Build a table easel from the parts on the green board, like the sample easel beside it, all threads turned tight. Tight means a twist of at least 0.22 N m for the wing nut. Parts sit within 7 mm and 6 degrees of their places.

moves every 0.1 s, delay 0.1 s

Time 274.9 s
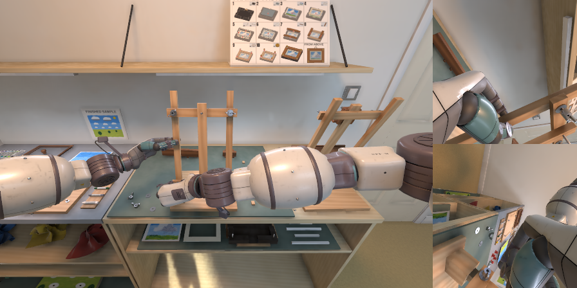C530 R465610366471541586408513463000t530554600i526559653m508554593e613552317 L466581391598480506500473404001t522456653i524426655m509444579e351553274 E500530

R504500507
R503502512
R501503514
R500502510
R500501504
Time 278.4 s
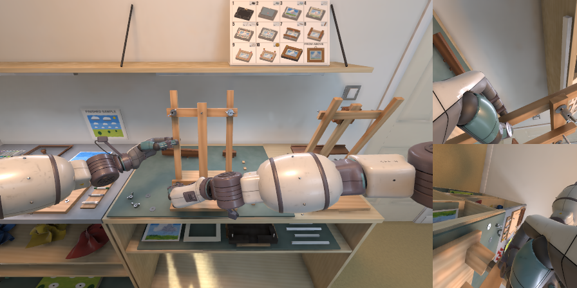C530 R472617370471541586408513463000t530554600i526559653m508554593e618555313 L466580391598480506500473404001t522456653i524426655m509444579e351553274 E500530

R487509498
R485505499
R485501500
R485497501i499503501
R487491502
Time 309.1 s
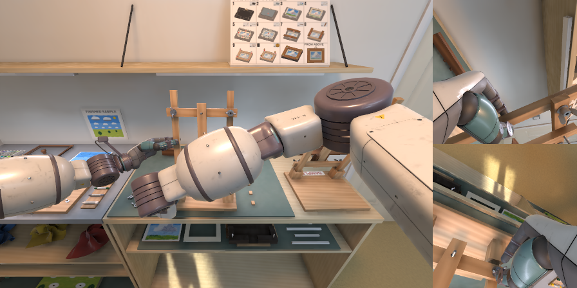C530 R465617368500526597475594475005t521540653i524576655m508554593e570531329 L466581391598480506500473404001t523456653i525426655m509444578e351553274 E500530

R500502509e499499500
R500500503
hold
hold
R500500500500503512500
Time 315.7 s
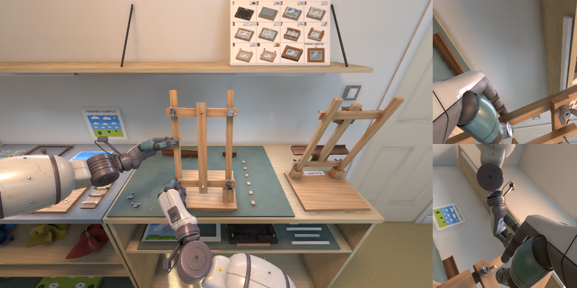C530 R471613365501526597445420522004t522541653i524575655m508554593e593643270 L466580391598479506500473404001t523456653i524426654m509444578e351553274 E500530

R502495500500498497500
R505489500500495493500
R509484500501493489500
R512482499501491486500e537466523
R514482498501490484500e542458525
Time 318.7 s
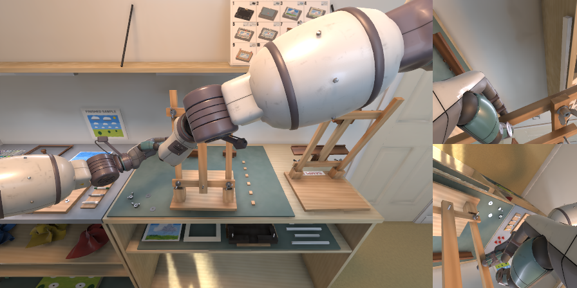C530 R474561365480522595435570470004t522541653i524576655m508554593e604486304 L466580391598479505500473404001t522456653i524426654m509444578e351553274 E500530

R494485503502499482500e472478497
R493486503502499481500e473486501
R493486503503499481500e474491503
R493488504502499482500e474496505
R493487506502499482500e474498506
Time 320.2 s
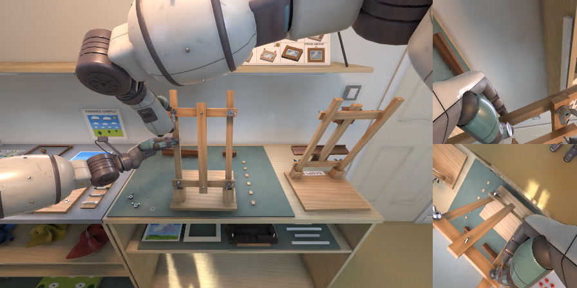C530 R466548380498526596522594475004t522541653i524576655m508554593e562481312 L466580391598479506500473404001t522456653i524426654m509444578e351552274 E500530

hold
R501500500500500500500
hold
hold
R499501500500498492500
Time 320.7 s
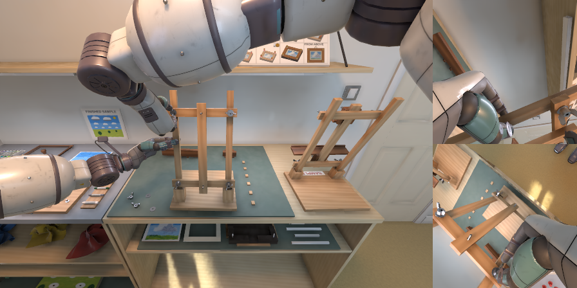C530 R466548382498526597525594475004t522541653i524576655m508554593e560482312 L466580391598479505500473404001t522456653i524426654m509444578e351553274 E500530

R499501500500495479500e477502501
R498500499501493470500e469505502
R497501499501493468500
R498501500501493468500e471511504
R499500500500492468500e480523511
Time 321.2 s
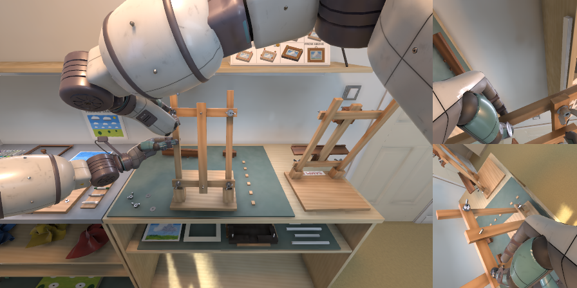C530 R465549382499526597564574481004t522541653i524576655m508554593e549482312 L466580391598479505500473404001t522456653i524426654m509444578e351552274 E500530

R500501502500494476500e489526513
R500502506501498489500e496520510
R500503510e501519510
R500503513e504522511
R501503512e504519509
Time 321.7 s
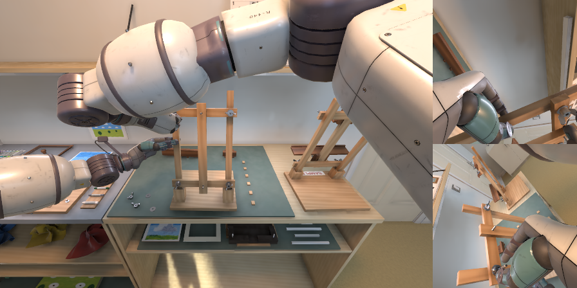C530 R465550385499526596583554486004t522541653i524576655m508554593e544494318 L466581391598479505500473404001t522456653i524426654m509444578e351553274 E500530

hold
hold
hold
hold
hold
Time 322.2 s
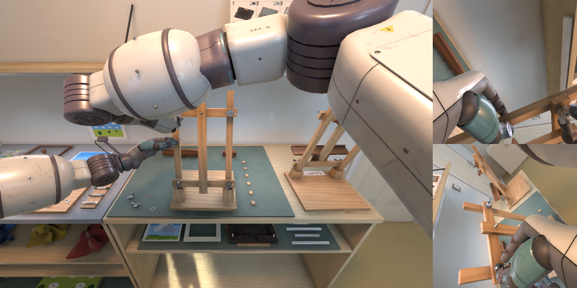C530 R465550387500526597583554486004t522541653i524576655m508554593e545498320 L466580391598479505500473404001t522456653i524426654m509444578e351553274 E500530

hold
R500501501
hold
hold
hold
R500499500500503512500
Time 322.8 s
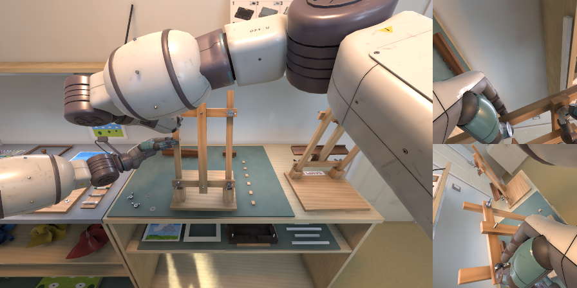C530 R465551387500526597583554486004t522541653i524576655m508554593e545498320 L466580391598479505500473404001t522456653i524426654m509444578e351553274 E500530

R500499500500506524500
R501500500500507529500
R501499500500507529500
R500499500500507529500
R499499500500507529500i499500499e527515505
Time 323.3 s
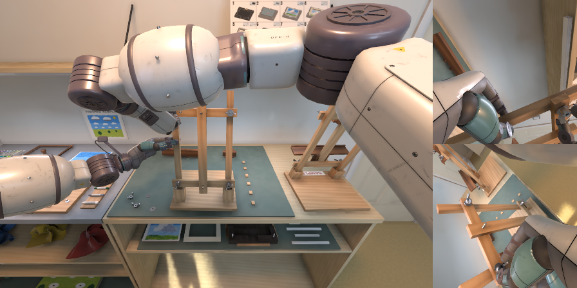C530 R465550387500526597555581479005t521540653i524576655m508554593e554505323 L466580391598480506500473404001t522456653i524426654m509444578e351552274 E500530

R500499500500507529500i499499499
R501499500500507530500
R501500500500507530500
R501500500500507529500
R500500500500507529500
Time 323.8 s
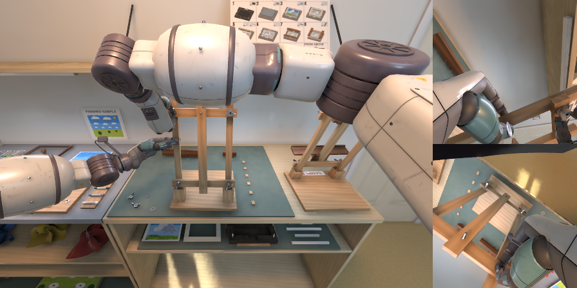C530 R465550388500526597501597474005t521540653i524577655m508554593e569515326 L466580391598480506500473404001t522456653i524426654m509444578e351553274 E500530

R500499500500506529500
R501499500501506529500e531526499
R501500499501507530500
R501500499500507530500i500498500
R500500499500507529500t502501500
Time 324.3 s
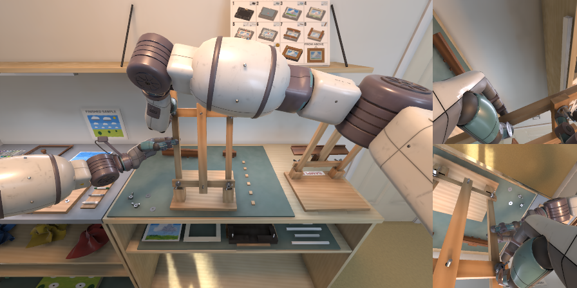C530 R465549388500526597443579479006t520539653i524576655m508554593e586534326 L466580391598480505500473404001t522456653i524426654m509444578e351553274 E500530

R500500500501507529500
R500500500501506529500t503502499
R501500499501506526500
R501500499501505522500t503503499
R499500499501504517500
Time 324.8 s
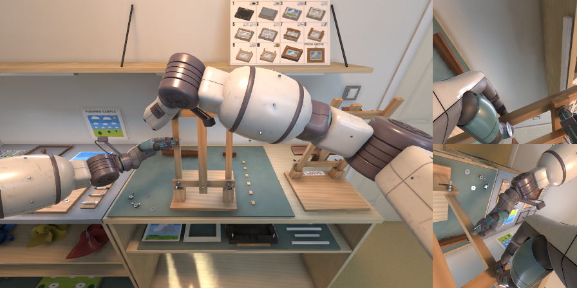C530 R466549388500527596410542489006t520538653i524576655m508554593e595553324 L466580391598480505500473404001t522457653i524427654m509444578e351552274 E500530

R499501500501503513500t504504499
Rt505505499
R500500500501500503500
R500500499500500501500t506505500i499499499
hold
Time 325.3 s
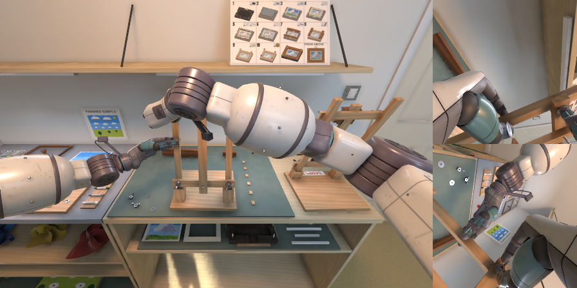C530 R466549388499526597404528492006t519538653i524576655m508554593e596559323 L466580391598479505500473404001t522457653i524427654m509444578e351553274 E500530

Rt507506499
Rt507506499
hold
R500500500500501502500t507506499
R501501500500503508500
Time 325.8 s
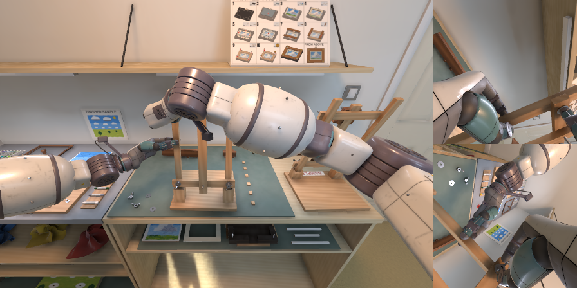C530 R466549388499526597404528492006t520539653i524576655m508554593e596559323 L466581391598479505500473404001t522457653i524427654m509444578e351553274 E500530

R502501500500505515500t507506499
R503501500500506519500t507506499i499498500
R502501501501506520500
R501501500501505521500i500497500
R501501500501505521500t508505499i500496499
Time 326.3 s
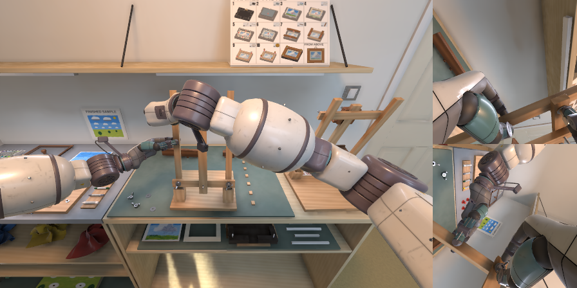C530 R467549388501527596400504500005t520540653i523577655m508554593e596572321 L466581391598480505500473404001t522456653i524426654m509444578e351553274 E500530

R501501500501506520500e492541489
R501501500501506520500
R500501500501506521500t510505499i500495499
R501501500501506521500t510506499
R501501500501506521500
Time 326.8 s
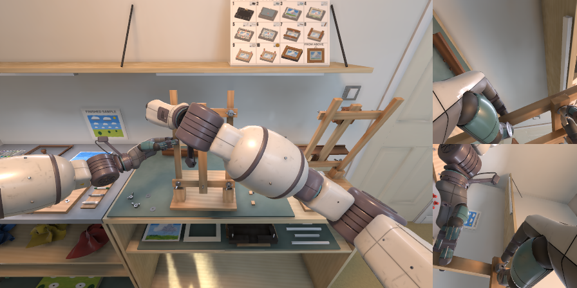C530 R467550388500527596407465510006t519540653i524577655m508554593e589598313 L466580391598480505500473404001t522457653i524426654m509444578e351553274 E500530

R501501500501506521500t511506499
R500500500501506521500
R500500500501507520500t512507498i499494498
R501501500501506518500t513507498e470536480
R501501500501505516500
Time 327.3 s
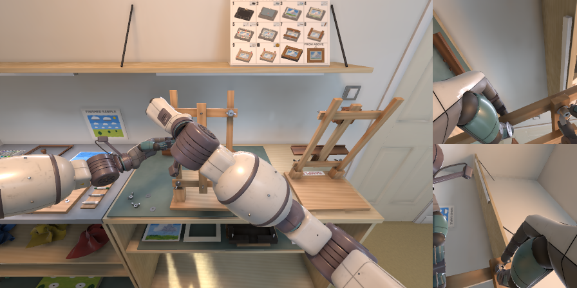C530 R467550388500527596424438517006t519539653i524577655m508554593e578615305 L466580391598480505500473404001t522457653i524427654m509444578e351553274 E500530

R501500500501504513500t515508498e480521486
R501500500500504510500e486512491
R501500500500503507500 Lt499478492
Rt516509498
hold
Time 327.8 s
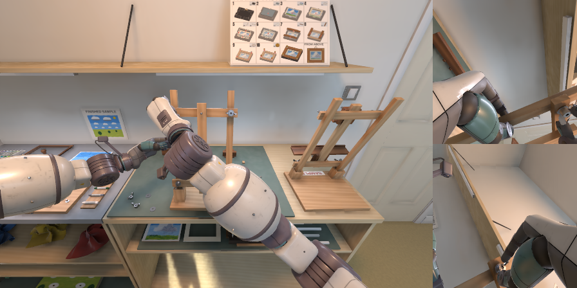C530 R467550388500527596437425521006t518539653i524576655m508554593e571623300 L466580391598479505500473404001t522457653i524427654m509444578e351553274 E500530

Rt518510498
R500501500500500500500
R500501500500498490500t518510498
R501500500500495480500t518510498i500494498e536460525
R502500501499493475500
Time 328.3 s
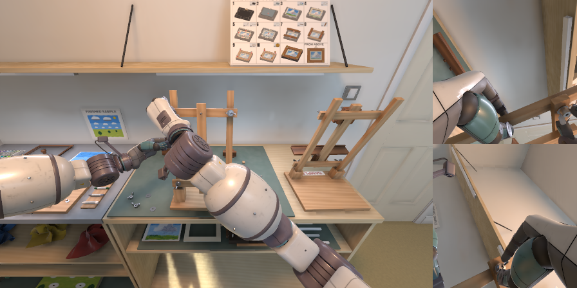C530 R467551388501526597432429520006t521540653i523577655m508554593e574620302 L466580391598479505500473404001t522457653i524427654m509444578e351553274 E500530

R501501500498492473500
R500501500498492473500
R499502499498493475500t508506498i500494499
R499501496498496484500t506505498
R499499493t503504498
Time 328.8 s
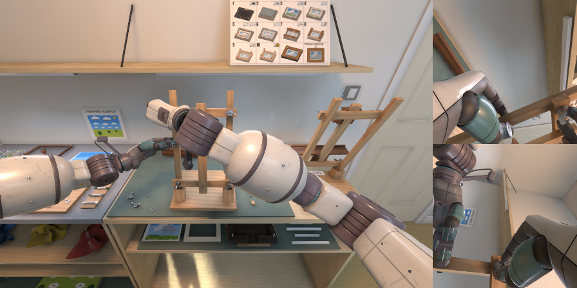C530 R468550388501525597405470509000t530544653i524575654m508554593e593590316 L466580391598479505500473404001t522457653i524427654m509444578e351552274 E500530

R499497491499499500500t501503499
R499495490t499501500i499503501
R500491492t493497501i499505501
R501488494t490495501
R501486496t491495501e500488504
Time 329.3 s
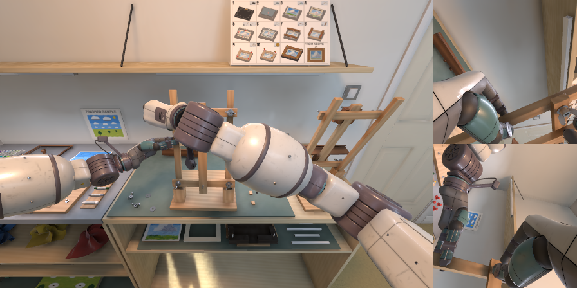C530 R467548384501526596403475508000t531546652i524573655m508554593e594587317 L466580391598479505500473404001t522456653i524426654m509444578e351552274 E500530

R501487496t494496501
hold
R500497499t499499500
hold
hold
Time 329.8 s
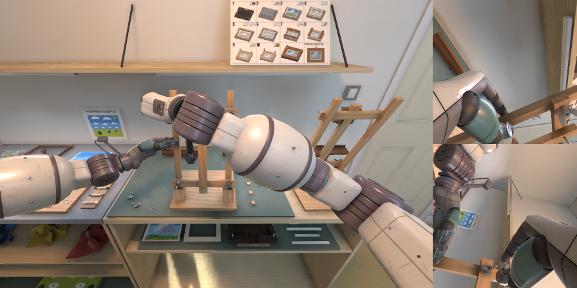C530 R467543382501527596404475508004t521540653i524575655m508554593e594583318 L466580391598479505500473404001t522456653i524426654m509444578e351552274 E500530

L501500501
L501501503
hold
hold
hold
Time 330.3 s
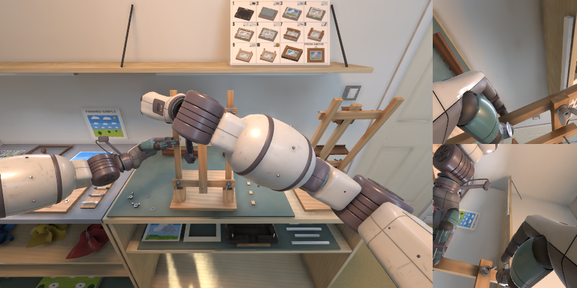C530 R467543382501527596404475508004t522540653i524575655m508554593e594583318 L466581392598479505500473404001t522456653i524427654m509444578e351552275 E500530

Rt505502500i500504501m500500501 L500500500
Rt533516496i498532501m499503521
Rt556537481i501566491m498534554
Rt556557462i512588470m497597553
Rt528566448i513568466m499622518
Rt499555453i510533477m500601478
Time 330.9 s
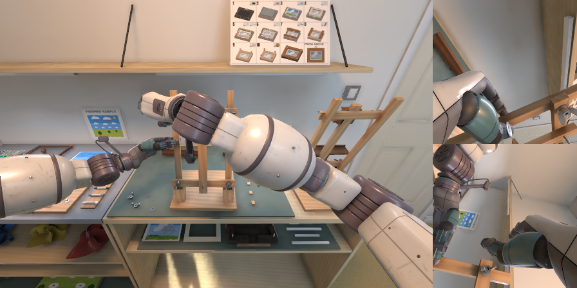C530 R467543382501527596404475508037t589595619i532664633m505641655e594583318 L466581392598479505500473404001t522456653i524426654m509444578e351552275 E500530

Rt490531473i505509491
Rt492509493i501497504m500514487
Rt498491508i494476520m499476517
Rt492473516i489436533m499416525
Rt478458515i490402525m501377487
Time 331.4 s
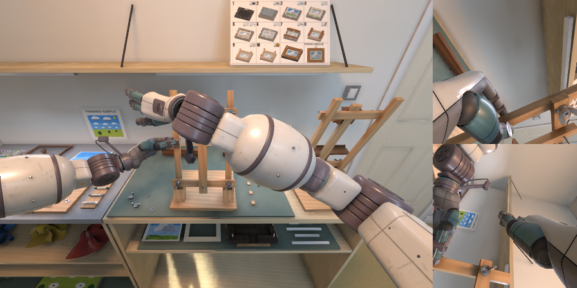C530 R467543382501527596404475508026t577620599i532659638m505673640e594583318 L466581392598479505500473404001t522456653i524426654m509444578e351552275 E500530

Rt462448502i496418510m503399451
Rt463456492i500453498m501450446
Rt476472492i501486497m500490471
Rt489488496m501498489
Rt495497497i500497499m501499494
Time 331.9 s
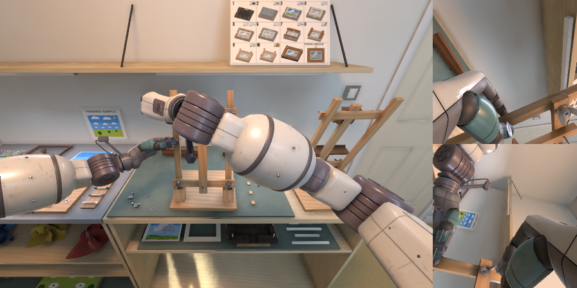C530 R467543382501527596404475508000t534558603i525567656m508555598e594583318 L466581392598479505500473404001t522456653i524426654m509444578e351552275 E500530

R507499499499499499500t496497497i501494499m501499496
R519497498498496496500
R533493496497493493500i501494499
R544490494495490491500i500497499
R550489493495488489500i500499500
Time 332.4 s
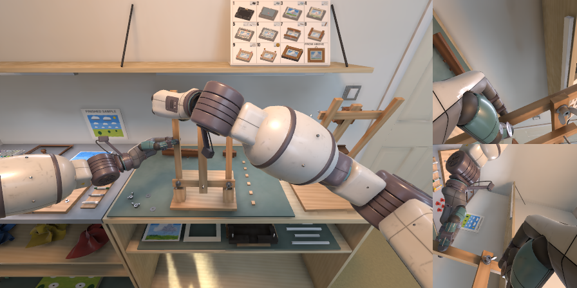C530 R477541381496529596402482501000t529555600i526561654m509555593e603578316 L466581392598479505500473404001t522456653i524426654m509444578e351552275 E500530

R552490492495487489500
R552493494496486489500
R552496496496486489500
R551500502497487489500
R548505509497486489500
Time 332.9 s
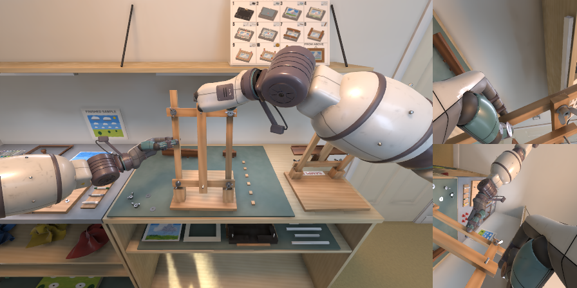C530 R506537378479537591403503476000t529555600i526560654m509555593e638556298 L466581392598480506500473404001t522456653i524426654m509444578e351552275 E500530

R536510515498488491500
R520511519499491493500
R507509516499495496500
R501504508499498498500
hold
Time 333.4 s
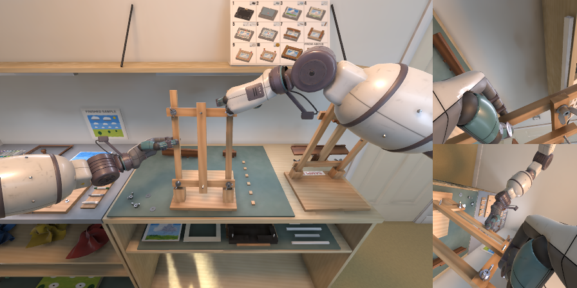C530 R516541384471541587408512463000t529555600i526560654m509555593e643555294 L466581392598479505500473404001t522456653i524427654m509444578e351552275 E500530

hold
hold
hold
R508501504
R514501507500501500500
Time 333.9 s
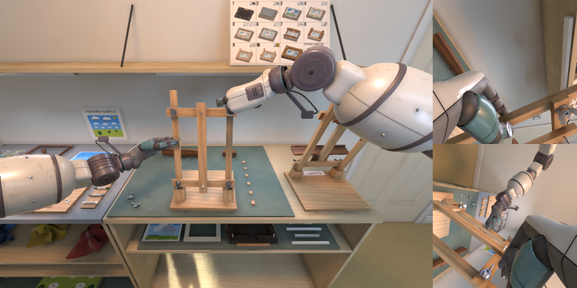C530 R516541384471541586408512463000t529555600i526560654m509555593e643555294 L466581392598479505500473404001t522456653i524426654m509444578e351552275 E500530

R512502512
R505503514
R500503510e498499502
hold
hold
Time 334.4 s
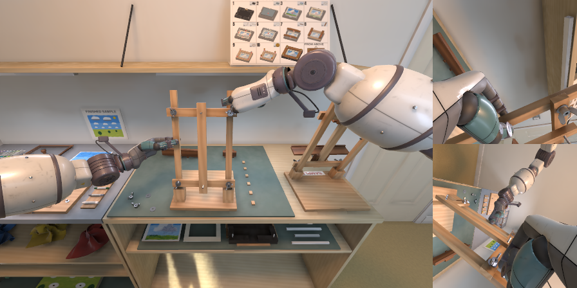C530 R520543390472541587408512464000t529555600i526560654m509555593e643556294 L466581392598479505500473404001t522456653i524426654m509444578e351553275 E500530

hold
hold
R500500501
R503502500
R507506499
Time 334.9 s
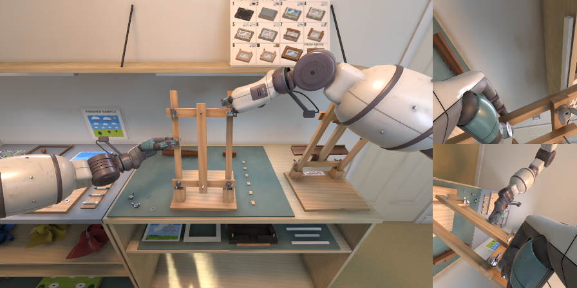C530 R520543390472541587408512464000t529555600i526560654m509555593e643556294 L466581392598479505500473404001t522456653i524426654m509444578e351553275 E500530

R510509497
R508512496
R503513496
R498515497
R494515498
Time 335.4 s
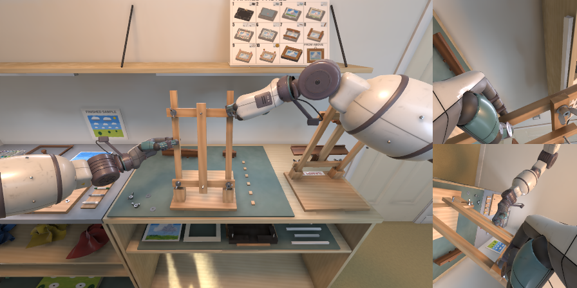C530 R523548388472541587407512464000t529555600i526559654m509555593e646558291 L466581392598480505500473404001t522456653i524426654m509444578e351553275 E500530

R490512498
R487507498i500501500
R485503499
R485498501i500501500
R486494502i499502501e492495510
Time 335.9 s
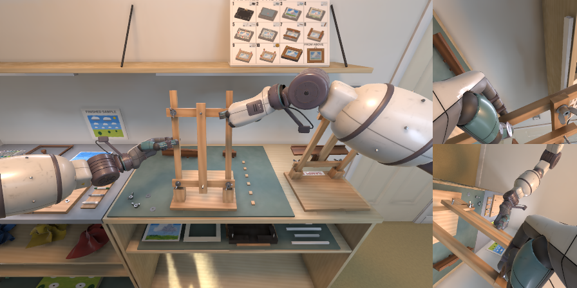C530 R517552387472541587408513464000t529555600i527556652m509555593e644560292 L466581392598479506500473404001t522456653i524426654m509444578e351553275 E500530

R489490503e493492509
R492486504
R497484504i499503501
R503484504i499504501
R508486503
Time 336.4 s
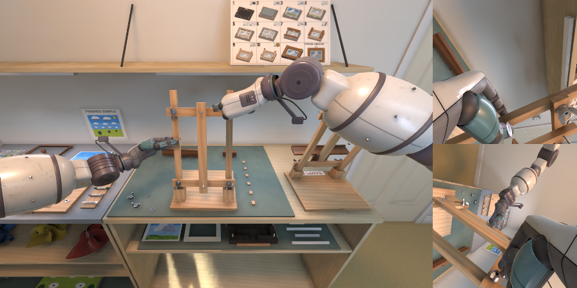C530 R513546389472541587408512464000t529555600i526560654m509555593e640557297 L466581392598479505500473404001t522456653i524426654m509444578e351552275 E500530

R512490502i499502500
R514494501i499504501
R515498500i499504501
R515503499i499501500
R514508498i500495499
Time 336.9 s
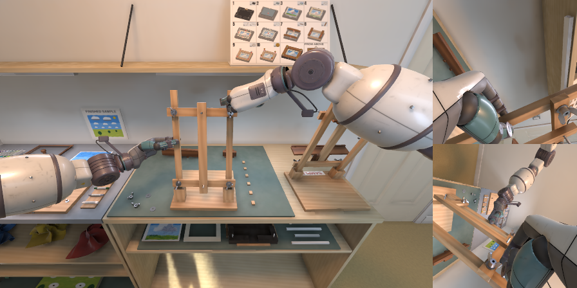C530 R519542390472541587408512464000t529555600i524570656m509555593e642556295 L466581392598480505500473404001t522456653i524426654m509444578e351553275 E500530

R510512497i501493498
R507515497500500500500i501492498
R502516497
R498517498i501490497e503503496
R493517498i501490497
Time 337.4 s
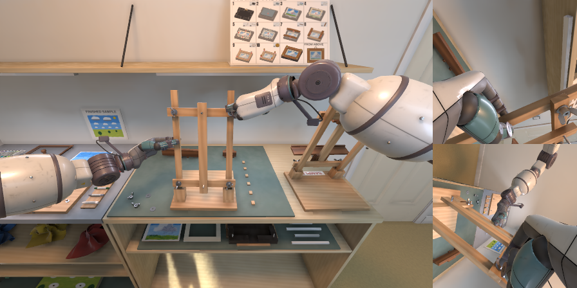C530 R523547388471539587407512464000t529555600i525566656m509555593e646559291 L466580392598480505500473404001t522456653i524426654m509444578e351553275 E500530

R489519499i502489496
R487519501i502488495
R486518503i502490496
R486514504i501493497
R488509505
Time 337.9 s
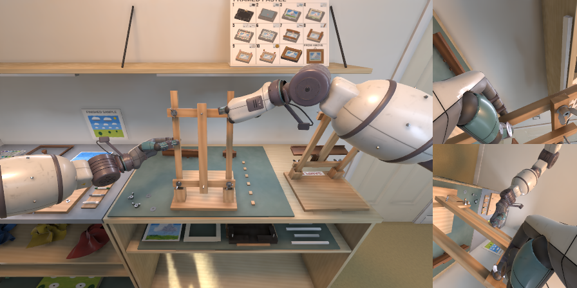C530 R516548388471538588407513464000t529554600i528549649m509555593e643559294 L466581392598479506500473404001t522456653i524426654m509444578e351553276 E500530

R490503506
R493496506i500501501
R498489506i500501500
R503486504i499504502
R508487502i499505502
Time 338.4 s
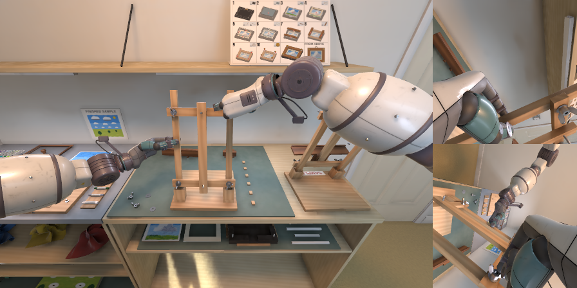C530 R513546389472541587408512464000t529554600i527552651m509555593e640558296 L466581392598479506500473404001t522456653i524426654m509444578e351552275 E500530

R513488502i499503501
R515495501i500501500
R515501500e509498491
R514506499i500501500
R512509498i500501500
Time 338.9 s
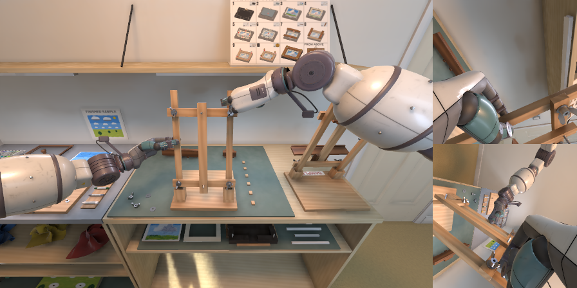C530 R520543390472541587408512464000t529555600i526561654m509555593e642556294 L466581392598480506500473404001t522457653i524426654m509444578e351553275 E500530

R509510497i499501500
Ri501494498
Ri501492497
Ri501492497
hold
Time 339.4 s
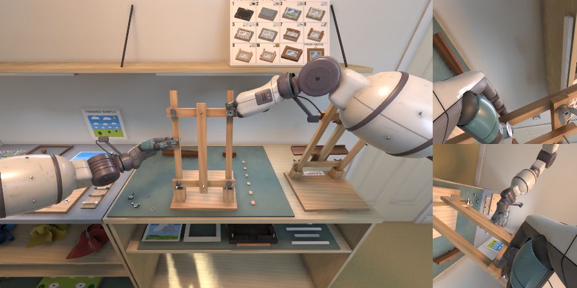C530 R523546389472541587408512464000t529555600i526557652m509555593e645558291 L466581392598480506500473404001t522456653i524426654m509444578e351553275 E500530

Ri499502502
R500501500i499504502
R501506499i499504502
R502512499i499503501
R499515498i500501501
R494514497
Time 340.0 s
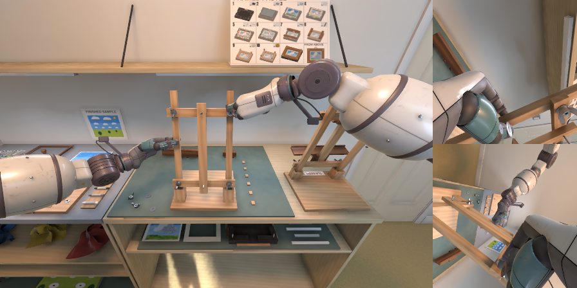C530 R523548389472541587407512464000t529555600i526559653m509555593e646559291 L466581392598480506500473404001t522456653i524426654m509444578e351553275 E500530

R489510497
R485506498
R484501500
R485497501e491496510
R487493503i499502501e493493509
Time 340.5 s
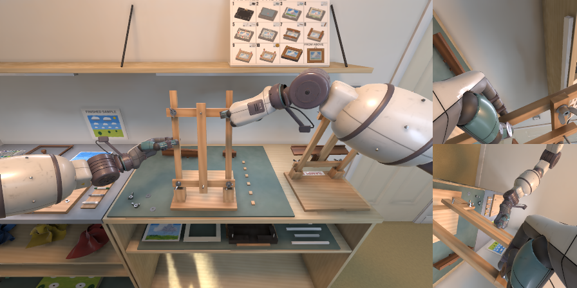C530 R518552388472541587408512464000t529554600i526558653m509555593e643561293 L466581392598480506500473404001t522456653i524427654m509444578e351553275 E500530

R490489503
R494486503
R499484504
R504484504i499500500
R508487503i500499500
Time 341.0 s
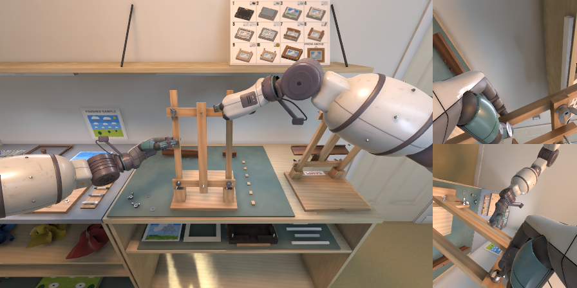C530 R514547390472541587408512464000t529555600i526561654m509555593e640557297 L466581392598479505500473404001t522456653i524426654m509444578e351553275 E500530

R512491502i500499500
R515495502i500497499
R516500500
R515505499
R512509498i501496499
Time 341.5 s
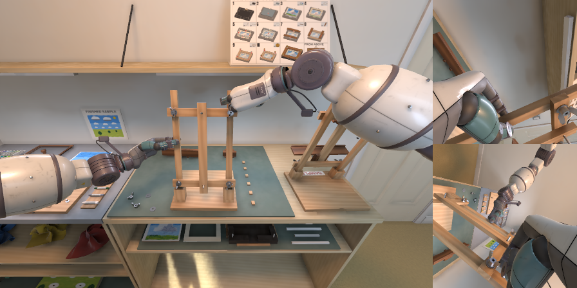C530 R520543391471541587408512464000t529555600i525563655m509555593e642556295 L466581392598480505500473404001t522457653i524427654m509444578e351553275 E500530

R510512497i501495498
R505514496i501495498
R500515496i500496499
R495514497i500499500
R491512498i500499500
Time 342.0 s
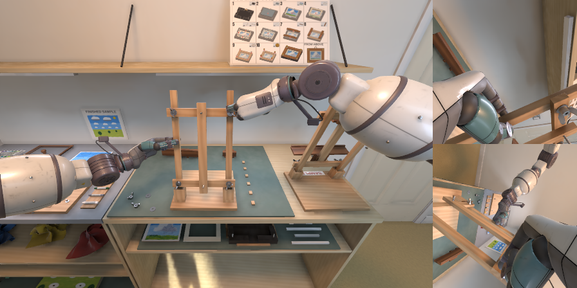C530 R523549389472541587407512464000t529554600i526558653m509555593e646559291 L466581392598480506500473404001t522456653i524426654m509444578e351553275 E500530

R487508498e495500505
R484505499i500501500e494498507
R484499500
R485495502i499504502
R488490503i499505502
